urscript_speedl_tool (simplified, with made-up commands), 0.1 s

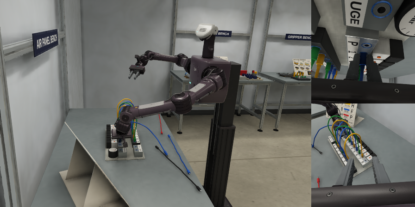R -151 396 1892, -30 47 -83, -94 0 34, 33. L -179 682 1428, -17 72 67, -97 1 -26, 12. Base. Camera 742, 2 30 95, 100 -5 0

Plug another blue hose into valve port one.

right: speedl(in_tool([0.000, 0.000, 0.000, 0.00, 0.00, 0.00]), a=5)
right: rq_move(178)
left: speedl(in_tool([0.000, 0.000, 0.000, 0.00, 0.00, 0.00]), a=5)
left: rq_move(255)
set_base([0.000, 0.000, 0.00])
